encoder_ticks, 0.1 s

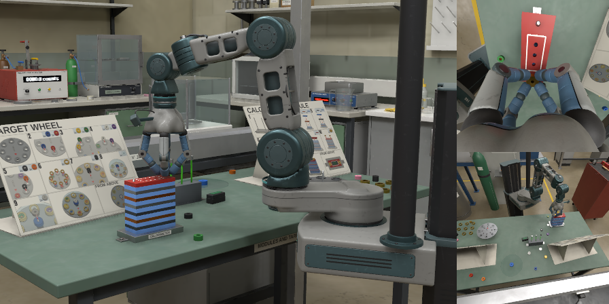R joints -19 25 1 111 -1 68 65, 536 26 1021, 0 0 -100, 34 -94 0, 18, tips 0 -19 154, 18 0 154, 0 17 154, -18 0 154. Torso joints 582. Base. Camera -112 1550 1342, 30 -94 -16, -95 -30 1
1829,2328,2059,3307,2042,2826,2790,18,0,-19,154,18,0,154,0,17,154,-18,0,154,582,0,0,2048

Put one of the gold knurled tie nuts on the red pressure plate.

1787,2384,2072,3290,2051,2828,3070,3,0,-6,147,-6,0,139,0,-6,140,6,1,139,582,0,0,2048
